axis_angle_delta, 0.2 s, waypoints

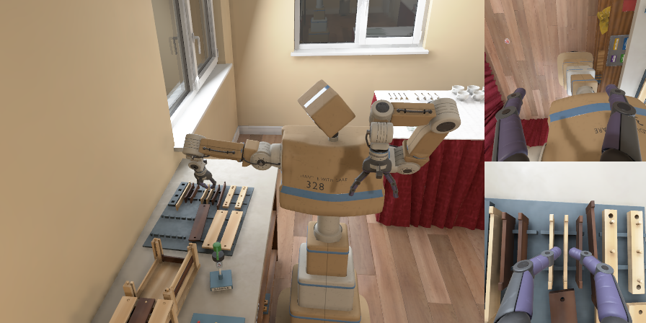R -272 -618 77, -42 8 -91, 7 100 6, 12, tips 0 -15 146, 0 14 147. L 251 132 438, 0 0 -100, 0 -100 0, 126, tips 0 75 146, 0 -74 147. Base. Camera 1462 -80 1271, -85 -17 -50, -16 98 -6

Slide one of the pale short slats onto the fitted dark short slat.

right position: 0.1 0.5 -1.7; rotation: 0.73 0.26 -0.63 0.7; thumb: 0.0 0.1 0.0; index: 0.0 -0.1 0.0
left position: 0.0 0.0 0.0; rotation: 0.01 -1.00 -0.01 0.1
base: 0.0 0.0 0.0
